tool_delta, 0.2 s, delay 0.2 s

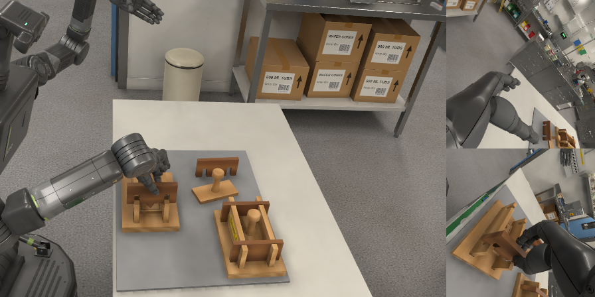R -56 805 926, 36 93 10, -16 -5 99, 9, tips 15 35 124, 24 58 125, 6 59 125, -10 43 57, -22 41 52. L -165 633 1577, 57 19 -80, -75 -28 -60, 96, tips 15 12 123, 21 -106 124, 4 -106 125, -13 -107 122, -28 -104 102. Base. Camera 1808, 8 58 81, 99 -14 0

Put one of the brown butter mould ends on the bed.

R505500510500500500491t501506498i499497499m500497499r500500500l501499501 L500500500500500500500 B500500500
